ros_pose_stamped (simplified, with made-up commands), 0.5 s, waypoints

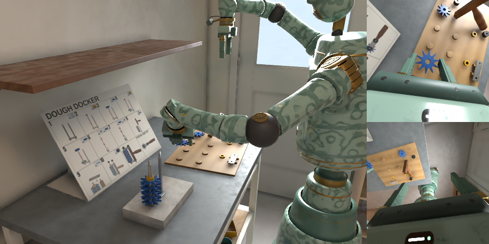R 495 -120 361, 0 0 -100, 0 -100 0, 110. L 556 269 80, 13 -62 -77, -98 -19 -1, 55. Base. Camera 179 1216 552, 34 -87 -36, -93 -36 -1
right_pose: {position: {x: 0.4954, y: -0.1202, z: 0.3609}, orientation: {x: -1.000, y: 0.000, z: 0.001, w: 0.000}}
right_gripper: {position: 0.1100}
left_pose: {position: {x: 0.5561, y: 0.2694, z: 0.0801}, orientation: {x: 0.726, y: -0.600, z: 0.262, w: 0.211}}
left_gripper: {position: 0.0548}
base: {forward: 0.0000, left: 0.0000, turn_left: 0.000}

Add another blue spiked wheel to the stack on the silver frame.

right_pose: {position: {x: 0.4952, y: -0.1202, z: 0.3611}, orientation: {x: -1.000, y: 0.000, z: 0.000, w: 0.000}}
left_pose: {position: {x: 0.5340, y: 0.4380, z: 0.1726}, orientation: {x: 0.827, y: -0.449, z: 0.298, w: 0.160}}
left_gripper: {position: 0.0466}
